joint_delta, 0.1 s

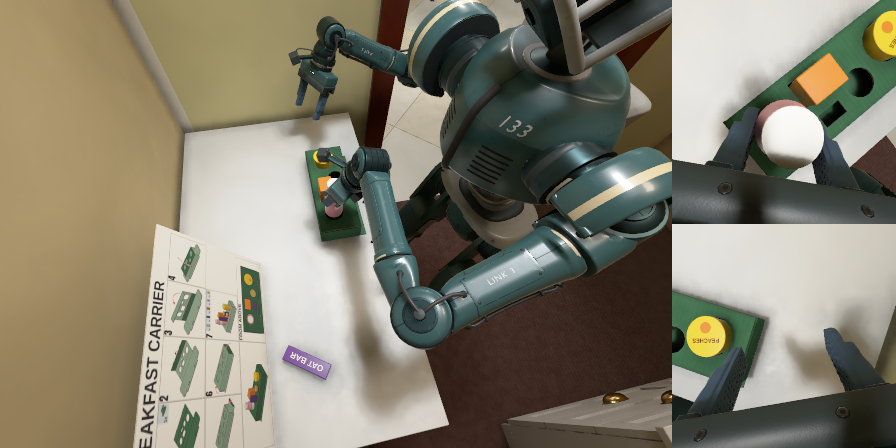R joints -26 40 47 128 -113 97 -19, 309 -439 161, 41 15 -90, 34 -94 0, 73. L joints 71 7 -90 110 -126 75 44, 341 -130 138, 21 -38 -90, -87 -49 0, 47. Torso joints 437. Base. Camera 511 305 791, -19 -47 -86, -93 36 1

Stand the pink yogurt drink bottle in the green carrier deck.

L499500499500498499500491 B500500500
